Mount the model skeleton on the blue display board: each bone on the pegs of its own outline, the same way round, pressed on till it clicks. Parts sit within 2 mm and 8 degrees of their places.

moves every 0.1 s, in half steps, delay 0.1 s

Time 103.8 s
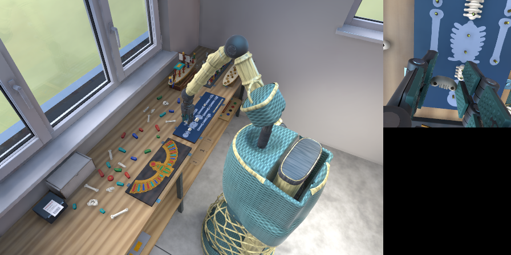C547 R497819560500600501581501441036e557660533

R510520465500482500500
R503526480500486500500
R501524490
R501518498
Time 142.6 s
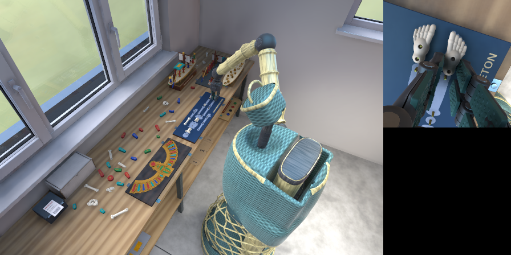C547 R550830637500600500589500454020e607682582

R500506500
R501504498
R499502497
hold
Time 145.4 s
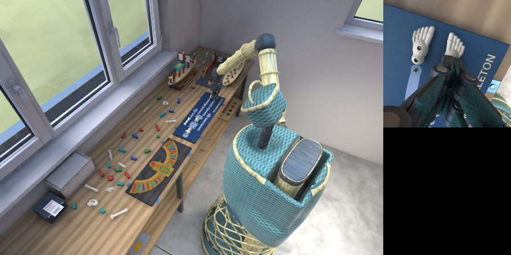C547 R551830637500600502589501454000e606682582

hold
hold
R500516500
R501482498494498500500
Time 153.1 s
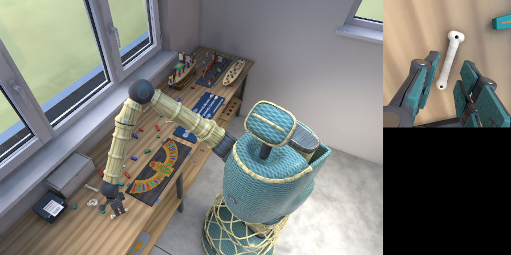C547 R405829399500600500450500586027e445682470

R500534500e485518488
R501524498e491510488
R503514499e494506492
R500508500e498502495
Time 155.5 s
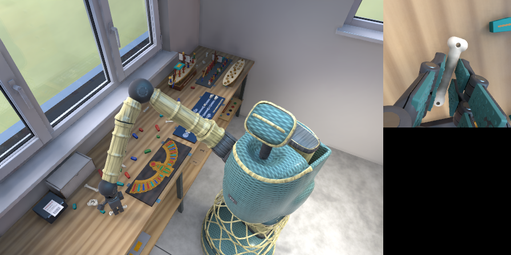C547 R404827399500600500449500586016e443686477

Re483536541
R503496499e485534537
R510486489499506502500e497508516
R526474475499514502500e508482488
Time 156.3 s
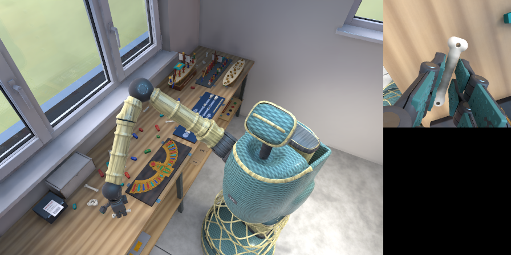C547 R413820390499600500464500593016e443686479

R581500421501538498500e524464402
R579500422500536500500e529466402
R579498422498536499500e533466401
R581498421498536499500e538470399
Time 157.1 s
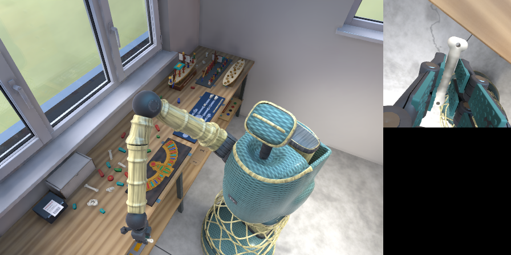C547 R447819356500600501519500598016e458671435

R579498422498536499500
R579498422498536499500e560488415
R580500424498536499500e559494419
R578500424499536497500
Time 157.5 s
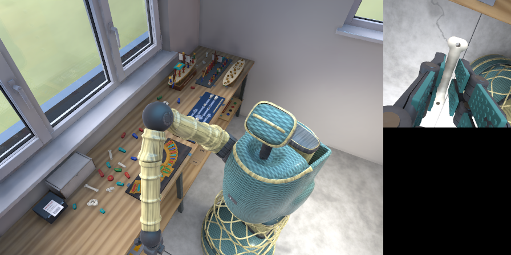C547 R464819339499600501546500589016e472667414

R578498424499536497500
R581498423498536499500e571500426
R577498426500536500500e569504431
R569500431500532500500e564506440
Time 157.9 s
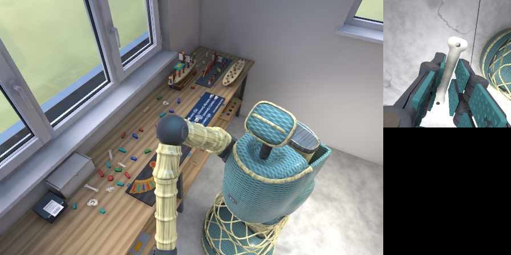C547 R481819322500600501569500573016e487667396

R553500447498524499500e545506457
R536498464498514499500e519508477
R516498485e500506494
hold
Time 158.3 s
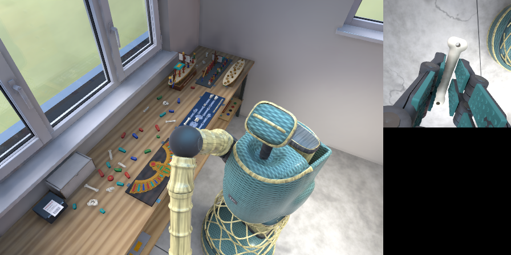C547 R493819310500600501581500559016e497668386

hold
hold
hold
R500500500
R497500501500502500500
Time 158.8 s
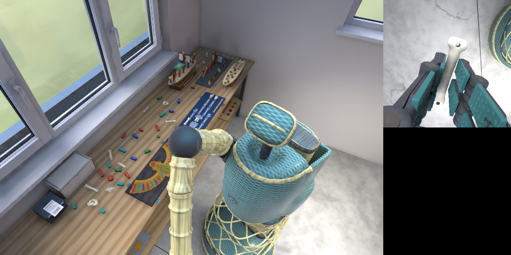C547 R494819310500600500581500559016e497668386

hold
hold
R500500500
B498500502
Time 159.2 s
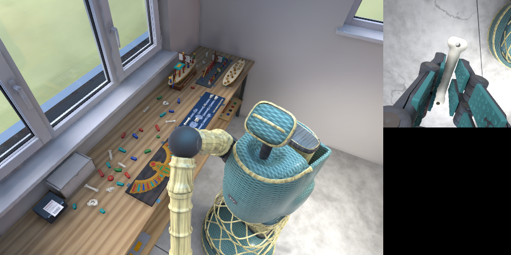C547 R493819310500600500582500558016e497668386

B493500506
B487500510
B480500515
B473499521
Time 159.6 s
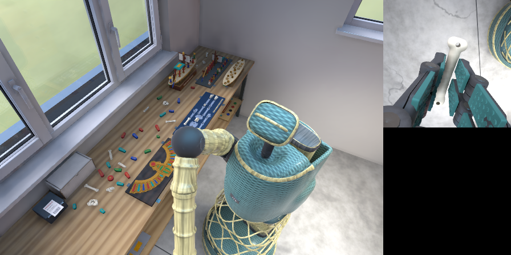C547 R499819310500600500580500560016e499668387

B467499526
R504498499 B461499529
B455499533
B450498538
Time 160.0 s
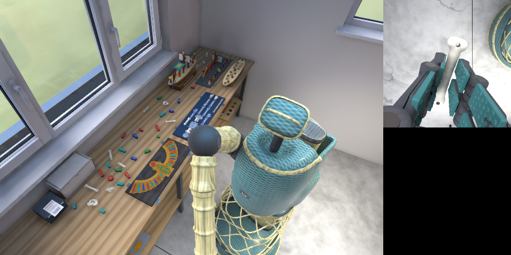C547 R521819312500600500575500566016e513668388

B445498541
B441498543
B437497547
B434497550
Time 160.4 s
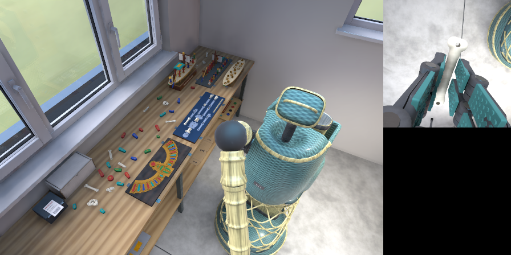C547 R555819320500600500566500575016e537668394

R503500499 B431497551
B429497552
B428496554
B427496554
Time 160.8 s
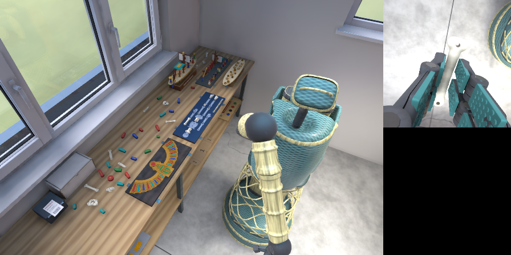C547 R595819335500600500554500584016e565668405

B427496553
B428496552
B429496552
B432497550
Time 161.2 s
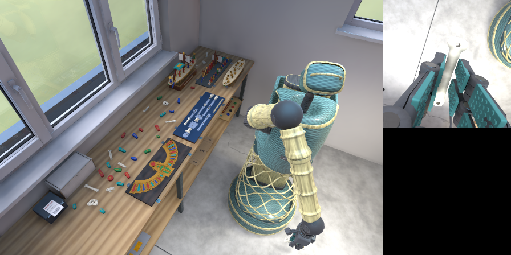C547 R634819357500600500539500592016e593668421

B434497548
B437497547
B441497544
B445497541
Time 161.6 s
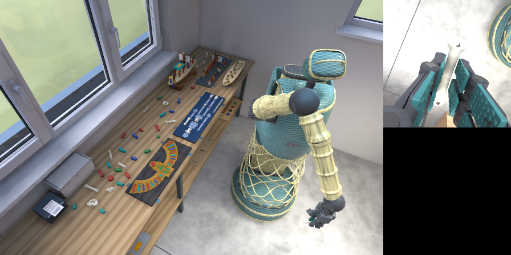C547 R665819383499600500525500597016e615668441

B449498537
R498500499 B455498532
B461498528
B467499524
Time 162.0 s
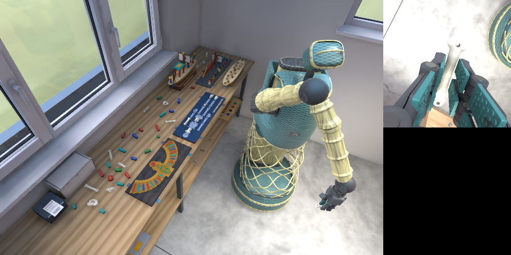C547 R686819405500600500514500599016e630668457

R498502499 B473499518
B479499515
R498500499 B486499510
B493499505
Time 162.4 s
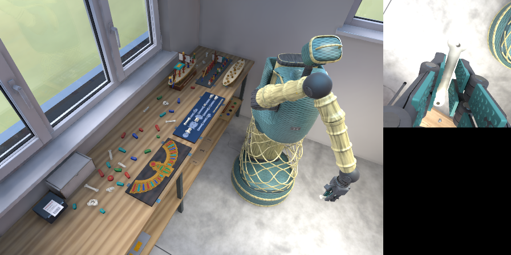C547 R695819417500600500508500600016e638668467

B498499500
B500499496
B501499491
B501499485
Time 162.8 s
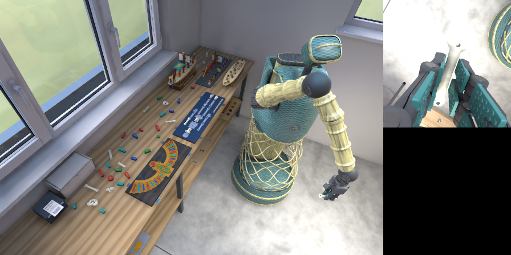C547 R693819417500600500509500600016e637668469

B500499479
R498500499 B500499473
B500499467
B500499462
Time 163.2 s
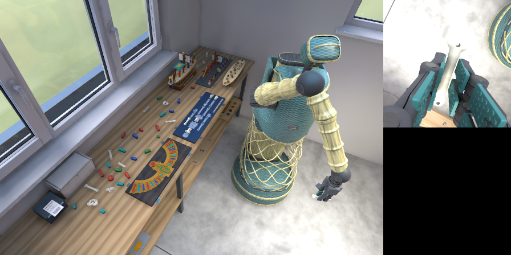C547 R682819416500600500516500599016e631668471

B500499457
B500499452
R497498501 B500499447
B500499443
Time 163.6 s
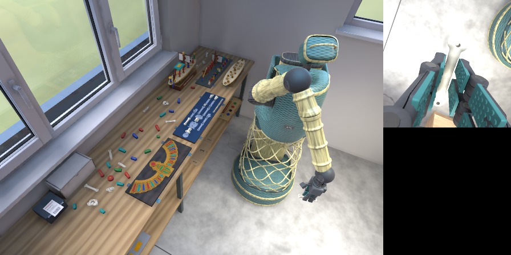C547 R661819415500600500529500596016e619668477

B499499439
R500500500 B499499435
B500499430
B500499427
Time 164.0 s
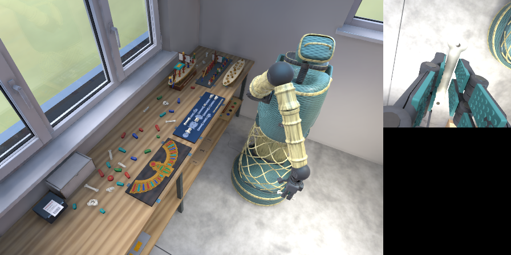C547 R631819420500600500547500588016e602668488

B499499426
B499499423
B499499420
B499499418
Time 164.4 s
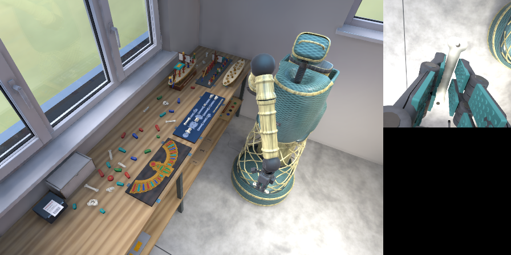C547 R598819433500600500566500575016e585668505

B499499416
B499499415
R499500502 B499499415
B499499414
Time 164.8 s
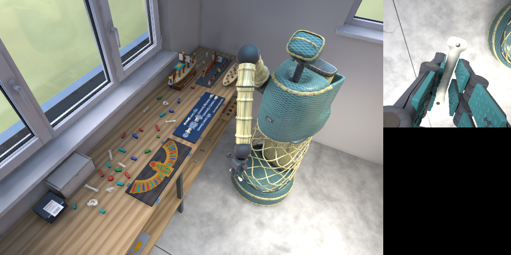C547 R566819455500600500583500556016e572668528

B499499414
B499498414
B499498415
B499498417
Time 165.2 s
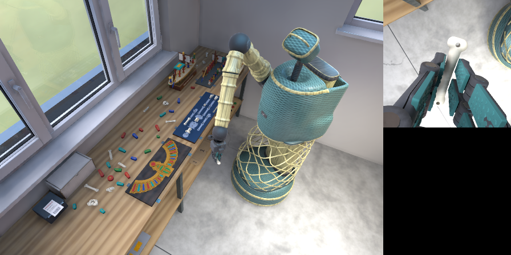C547 R539819486500600500594500533016e564668555

B498498418
B498498419
B499498420
B499498423
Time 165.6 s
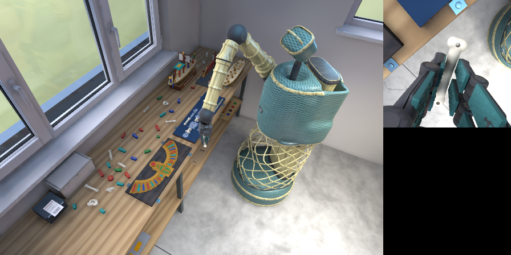C547 R523819521500600500600500508016e564668581

B499498428
R501498498 B498498431
R501498498 B498498434
B498498436
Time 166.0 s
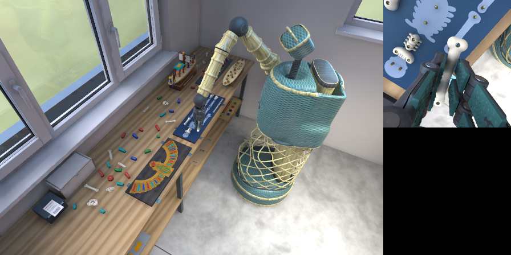C547 R515819553500600500599500487016e569668605

B498498441
B498497446
B498497450
R501500498 B498497454
